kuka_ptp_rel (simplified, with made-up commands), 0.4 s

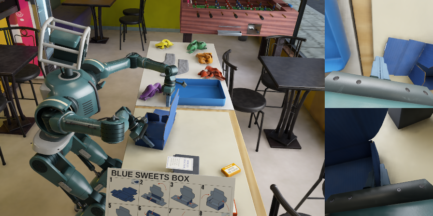R joints 102 23 -114 127 -133 86 -61, 443 -70 40, 69 -7 -72, -12 -99 -2, 9. L joints 84 59 -80 94 97 -90 28, 477 294 53, -2 -18 -98, -12 -98 18, 0. Torso joints 271. Base. Camera 626 -1171 964, -10 84 -54, 99 14 3

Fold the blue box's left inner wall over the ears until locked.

R: PTP_REL {A1 -0.32, A2 1.46, A3 0.15, A4 0.97, A5 -1.50, A6 -1.16, A7 0.98}
R: GRIP(0.0)
L: PTP_REL {A1 -1.68, A2 0.55, A3 0.10, A4 -0.25, A5 0.45, A6 1.87, A7 -1.11}
L: GRIP(4.7)
